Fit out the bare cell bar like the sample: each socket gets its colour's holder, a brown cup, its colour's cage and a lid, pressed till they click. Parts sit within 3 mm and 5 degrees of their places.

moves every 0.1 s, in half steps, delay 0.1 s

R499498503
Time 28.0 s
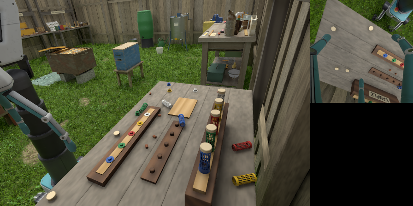C531 R424565317500600500543500590175t500404700i583548700m417548700e338489287

R499502503e498520501
R499516503e495554503
R499536503e494588505
R499552503e494604507
R499554503e494602507
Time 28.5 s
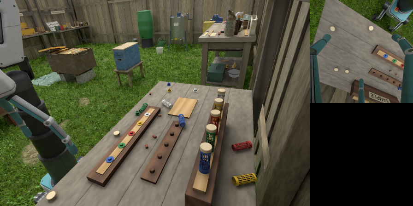C531 R425569317500600500543500590175t500404700i583548700m417548700e338499287

R497552503e496594506
R499550503e496596506
R497544503e498596505
R499530503e499586507
Re498558505
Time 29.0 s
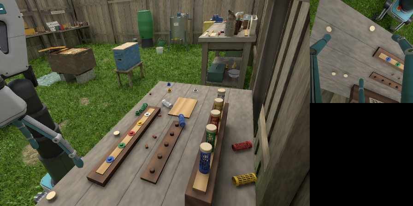C531 R424579317500600500543500590175t500404700i583548700m417548700e338518289

hold
hold
hold
hold
R501500511500502500500t500501500i499499500m501499500
R504502518500504500500t500507500i494497500m506497500
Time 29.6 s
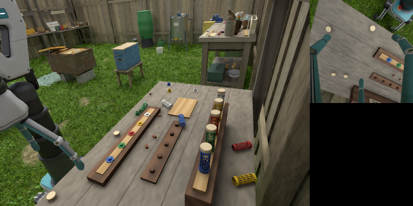C531 R424580317500600500543500590175t500404700i583548700m417548700e339521289

R505504524t500512500i490494500m510494500
R508504527500506500500t500511500i490495500m510495500
R510508537499508498500t500511500i491495500m509495500
R514510549499512498500t500511500i491495500m509495500
R517514561499514498500t500511500i491494500m509494500
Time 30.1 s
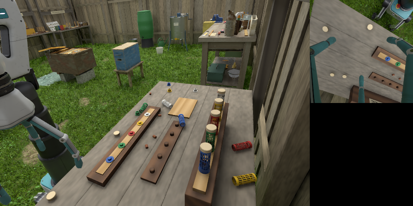C531 R426581321500600500546500589146t500421700i569540700m431540700e342523290

R520516568499514498500t500511500i491494500m509494500
R522516571501516497500t500511500i491494500m509494500
R523518573501516497500t500511500i490495500m510495500
R524518575501516497500t500511500i490495500m510495500
R523518578501516497500t500511500i490495500m510495500
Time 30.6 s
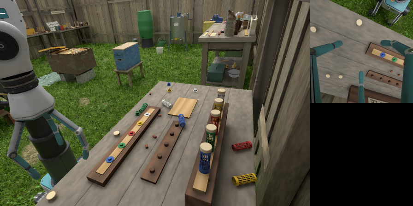C531 R430585334502600500555499583109t500440700i553531700m447531700e350528294

R523518578501518497500t500511500i490494500m510494500
R523518578502518499500t500512500i490494500m510494500
R522518576502518499500t500512500i490494500m510494500
R524518575499518498500t500512500i490494500m510494500
R522520576499518498500t500512500i489494500m510494500
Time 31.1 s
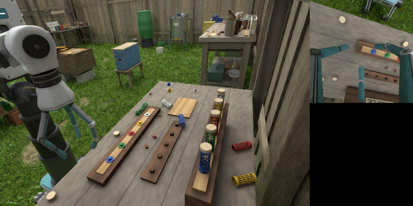C531 R435589348502600501564498577071t500460700i537521700m463521700e359534300

R522520576501516497500t500513500i489494500m511494500
R523520578501516497500t500512500i489494500m511494500
R523518578501516497500t500506500i491494500m510494500e544508528
R523518578501518497500t500503500i495497500m505497500e547494525
R524516577501518497500t500505499i495497499m505497499e547494527
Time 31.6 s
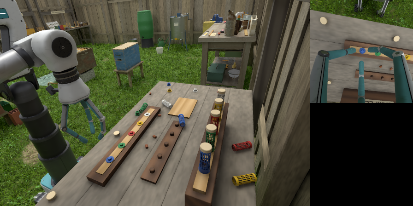C531 R440593363504600500573497569034t500477700i521512700m480512700e369538306

R524518575501518497500t500501500i499499500m501499500
R524520575502518499500
R522520576502518499500
R522520576501516497500
R523518578501516497500
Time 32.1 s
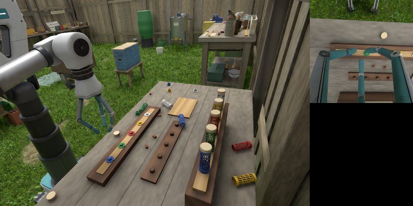C531 R445597377505600501580496559031t500478700i519511700m481511700e378540314

R523518578501516497500
R524518577501518497500
R522518576501518497500
R522520576501518497500
R522520576501518497500
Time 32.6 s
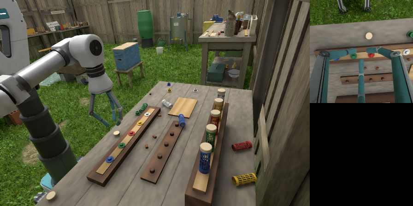C531 R450601391506600501587494550031t500478700i519511700m481511700e386545325

R523520578501518497500
R523518578503516497500
R524518577503516497500
R522518576504516498500
R522520576502518499500
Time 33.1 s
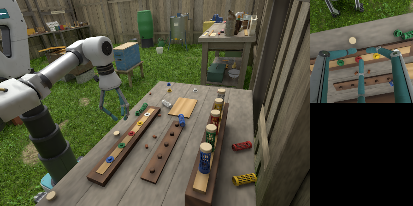C531 R455605405508600501592493539031t500478700i519511700m481511700e392549337

R522520576502518499500
R524520575501518497500
R524518575501516497500e524506562
R523518573501516497500
R523518573501516497500
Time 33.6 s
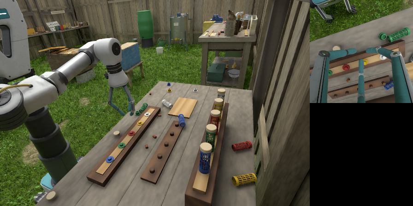C531 R459609420508600501596492528031t500478700i519511700m481511700e397551350

R521516570503516497500
R517516565503514497500
R513512553501512497500
R510510541501510497500
R509506533
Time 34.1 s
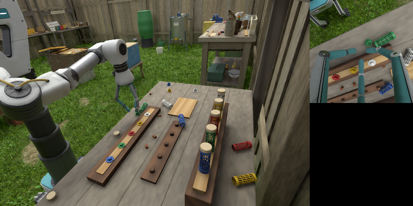C531 R463612432510600501598490519031t500478700i519511700m481511700e400552361

R508506527502506499500
hold
hold
R501498506
hold
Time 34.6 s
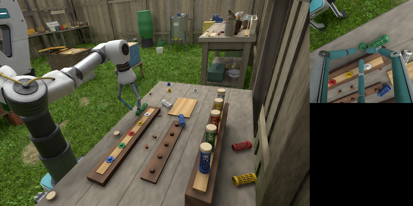C531 R465613436510599502598490516031t500478700i519511700m481511700e400553363

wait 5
R497498503
hold
hold
R496506506
R493516510
R491532513
R489542514
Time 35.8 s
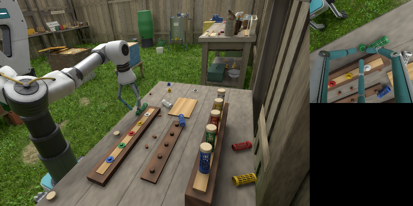C531 R464615437510599502598490516031t500478700i519511700m481511700e400554364

R490544511
R493536508
R495526504
R497518503
hold
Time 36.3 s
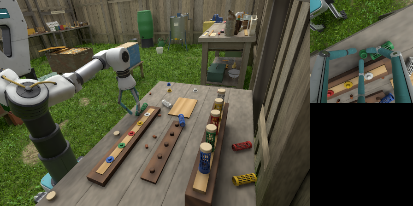C531 R463622438510599502598490516031t500478700i519511700m481511700e398556366

hold
hold
Rt500504500i497499500m503498500
Rt500509500i492496500m508496500
Rt500503499i496498499m504498499
Rt500504498i494496498m506497498
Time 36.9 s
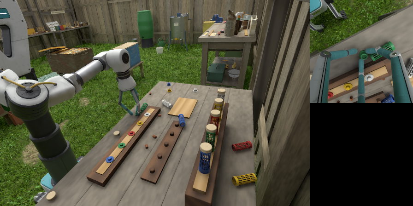C531 R463623438510599502598490516020t500485700i515508700m485508700e398557366

hold
Rt500504499i493497498m506497498
hold
hold
hold
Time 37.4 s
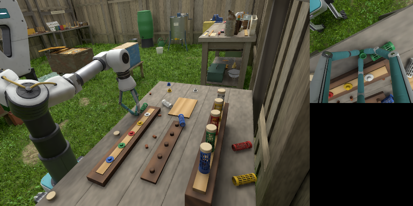C531 R463623438510599502598490516016t500488698i514506699m485506699e398557366

hold
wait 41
R495496503
R487496501
R476496500
R464496499e491506480
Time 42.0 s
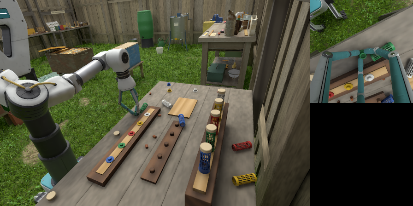C531 R461623438510599502598490516016t500488698i514506699m485506699e397557365

R464498499
R473500499
R484502499
hold
Rt500498501i497500499m504501499
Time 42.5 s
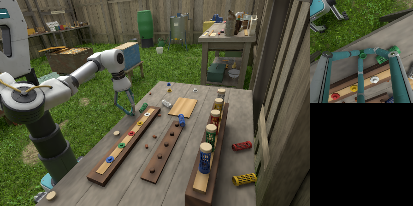C531 R457623437510599502598490516016t500488698i514506699m485506699e396558362

Rt500493501i502503500m499503500
Rt500491501i505505500m496505500
Rt500493501m496504500
hold
hold
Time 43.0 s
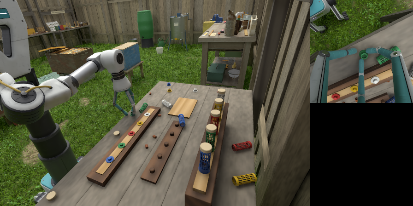C531 R457623437510599502598490516031t500478699i519511699m481511699e396558362

hold
R499492503
R502482504498494501500
R507460501497482503500
R515444500494468507500
R523444498494452511500t500504499i495497499m505497499
R526454499493444514500t500501500i499499500m501500500
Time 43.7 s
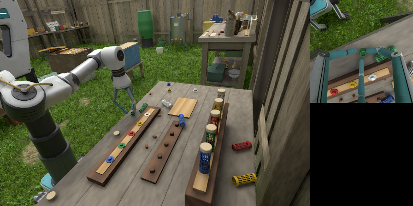C531 R458617437508600501596492526031t500478699i519511699m481511699e400553363

R523470498495450513500t500504499i496498499m504498499
R517482499496462511500t500498501i502501501m498501501
R511492499499476507500
hold
R501498502
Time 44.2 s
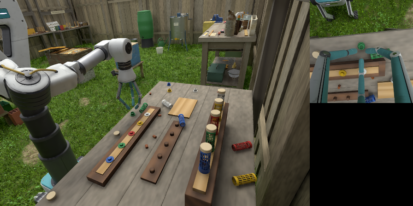C531 R461613436500600500586500551028t500479700i518510700m482510699e404547365

hold
hold
R494512505
R488526508
R483544510
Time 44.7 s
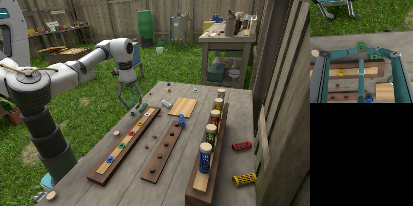C531 R461614437500600500585500553029t500479700i518510700m482510700e404547365

R483552510
R488546508
R494534505t500504500i497499500m503499500
R497520503t500506500i495497500m504497500
Rt500506500m504497500
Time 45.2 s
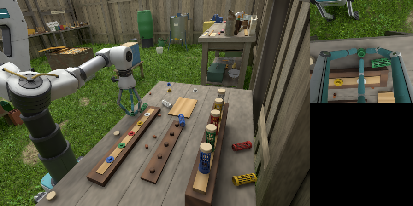C531 R459622438500600500585500552023t500483700i515509700m485509700e402551366

Rt500506500i495497500m504497500
Rt500506500i495497500m505498500
Rt500503499i497498499m503499499
Rt500506497i492495496m508495496
Rt500510496i487493494m513492494
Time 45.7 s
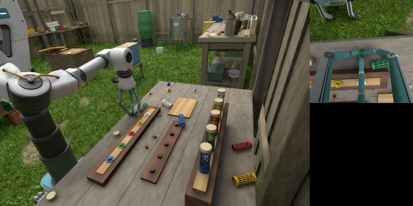C531 R459623438500600500585500552016t500487700i513507700m487508700e402551366

R498498501
R498492501t500509497
R498484496500498500500
R500470476500488500500
R499456450500474500500e505472445
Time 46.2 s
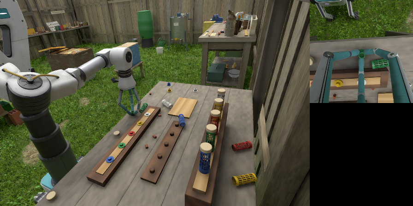C531 R459621437500600500584500554014t500488699i512507699m487507699e402551365

R499446412500456500500
R500440381500440500500
R498444358500428500500t500508497i487495495
R498450347500422500500
R497464341498420501500
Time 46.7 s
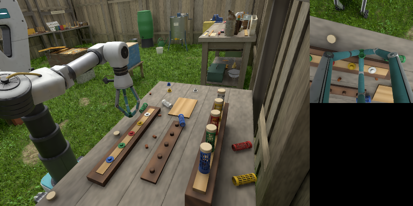C531 R459611415500600500558500581014t500488699i512507699m487507699e400543344

R498476338498418501500
R499488340498418501500
R499494349500422500500
R499496377498436501500m514494496
R498496410498452501500e468470444
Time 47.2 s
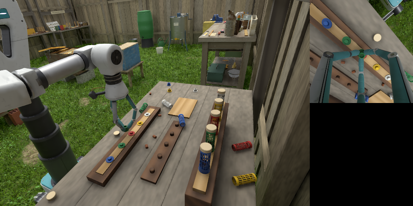C531 R458608385500600500510500599014t500488699i511507699m486507699e390534323

R499498450498472501500e483478468
R500498476
hold
hold
hold
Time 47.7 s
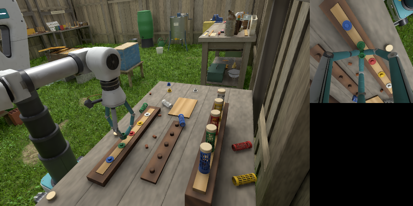C531 R458608378500600500498500600014t500488699i511507699m487508700e388532319

R499498503
hold
R493504499502500499500
R488510492t500507498i487495496m515493494
R482522489504498498500
R481528487503500497500
R485528491
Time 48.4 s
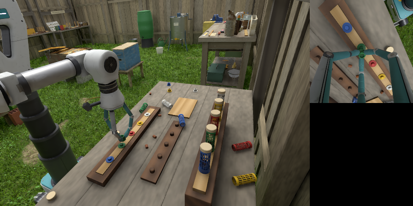C531 R456611376501600501497499600014t500488699i512508699m487508700e385533317

R491524495
R495524498
R496526502
R499528503
R499534503
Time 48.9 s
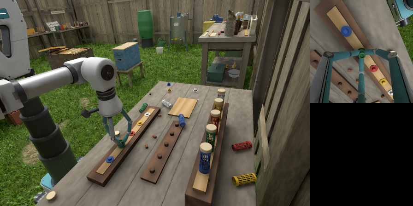C531 R455615376502600502498498600014t500488699i512508699m487507699e384535316

R498536501
R498536501t500509497i488493496m512493496
R498530501
hold
hold
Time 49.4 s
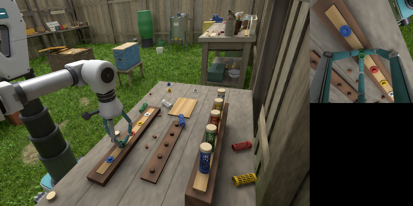C531 R456617376503600502498498600014t500488699i513507698m488507698e384536317

hold
R496514502499500503500t500505499i494497499m506497499
R496500502t500501500i500500501m500500501
R496498502t500499500i501500500m499500500
R496498502t500498500i502501500m499501500
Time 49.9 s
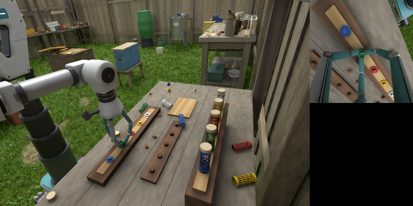C531 R456617376501600502498498600017t500487699i514508698m486508699e384536317

Rt500497500m499501499
R496494502t500497500i502501500m498501500
R498488501t500497500m498501500
R501480502t500497500i500501500
R508466507500502500500t500497501i501501501m499501501
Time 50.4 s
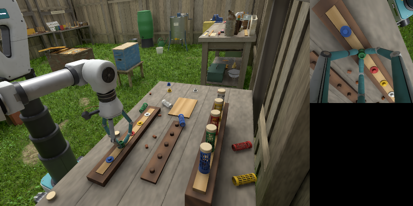C531 R455616375501600502498498600023t500482699i516509698m484509698e384536316

R523458516500506500500t500497501i502501501m499501501
R553464533500514500500i502501501m499501500
R584480549498522501500m499501500
R611498564498530501500
R628508573498534501500
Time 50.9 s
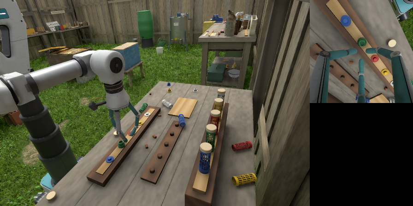C531 R466611381501600501507499600028t500479700i517510699m483510699e393534325

R631512574498536501500
R626512572498534501500
R599510558498528501500
R570508543497520499500
R540504524
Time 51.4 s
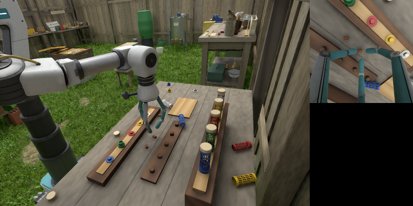C531 R489614393499600500528500596028t500479700i518510699m482510699e408532350

hold
hold
hold
hold
hold
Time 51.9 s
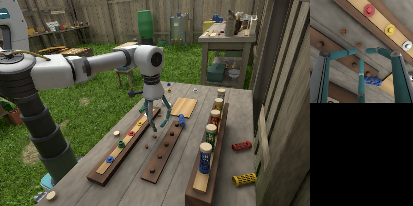C531 R491614394500600500530500595028t500479700i518510699m482510699e409532353

R494506501t500501500
R487514500t500505499i495497499m505497499
R477530497t500503500i499500501m501499501e488514484
R469540495500498500500t500502500i498499500m502499500e484520479
R470544496t500499501i500500501m500500501e484522483
R479540497t500499500e488520492
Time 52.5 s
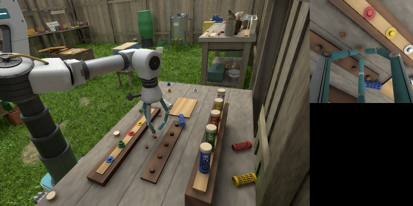C531 R488618393500600500530500596022t500483699i515509699m485509699e406535350

R487530501
R494520501t500504500i497498500m503498500
R496512502t500505500i495497500m505497500
Rt500505500i495497500m505497500
Rt500502499i497498499m503498499
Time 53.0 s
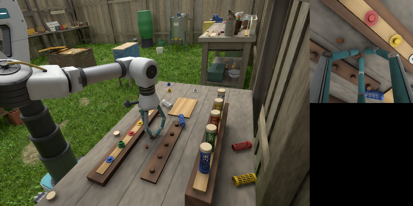C531 R486624393500600500529500596014t500486700i511507700m488507700e405537350

R499498503t500505499i495497498m506496498
R499492503
R496484500504504498500t500505499
R485468491514512498500m503495498
R474454481530522497500
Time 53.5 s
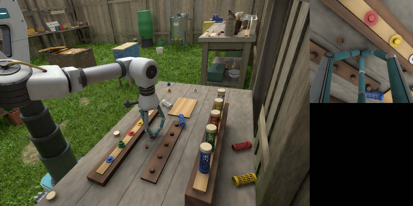C531 R486623393500600501530499595007t500489699i506503698m491507699e405537348

R456444467547534498500
R442438456564544499500
R435440449574550503500
R432444448578552508500
R432458448581552513500
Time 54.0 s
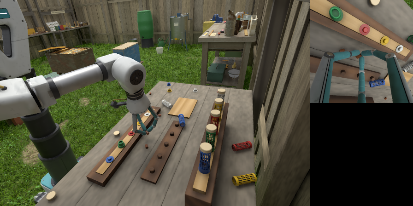C531 R477613388506594535552468579007t500489699i506503698m491507699e386543324

R433474450582550520500e372546422
R431490450582546524500
R432500452583540528500
R434506453583536532500
R436508457580530531500
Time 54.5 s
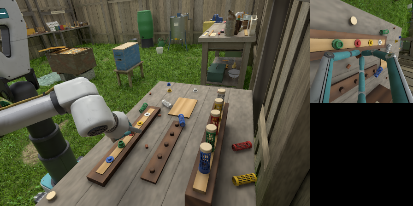C531 R464607381512564576577446533007t500489699i506503698m491507699e362553313

R448506464567522526500
R460504476549514521500
R477502489530508513500
R488500497m502494499
hold
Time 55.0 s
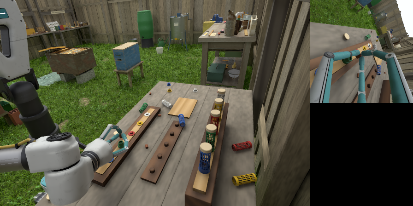C531 R456607377516534593588452502007t500489699i506503698m491507699e355559314

hold
hold
hold
R498506501499500498500
R498516501499500494500m504496498
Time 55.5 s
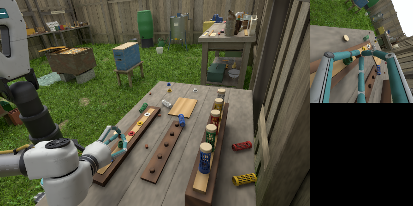C531 R455607376516532593588452502007t500489699i506503698m489506700e355559314

R497524499
R498526501499500494500
R498522501498500496500
R499516503
R498508501
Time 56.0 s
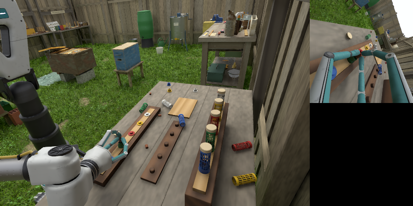C531 R455612376517532593586449502007t500489699i506503698m490506700e355561316

R498504496
R497502495
R497500495
hold
Rt500503499m503496499
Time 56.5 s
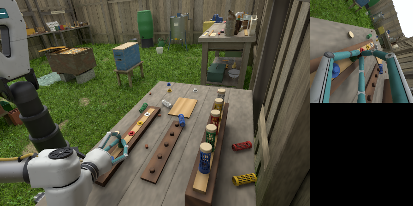C531 R455612375517532593586449502007t500489699i506503698m490506700e355561316

Rt500501500m501499500
Rt500499500m499500500
Rt500498500i501501500m499500500
Rt500498500i502501500m498501500
Rt500497500i503502500m498501500
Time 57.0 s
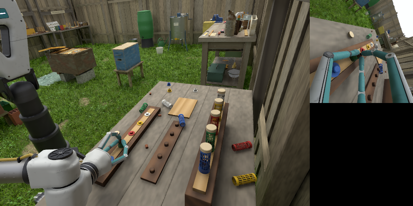C531 R455612375517533593586449502010t500487699i507504698m489507700e355561316

Rt500495500i507504501m495503500
Rt500494500i509505501m495503500
hold
Ri504502501
R499496503
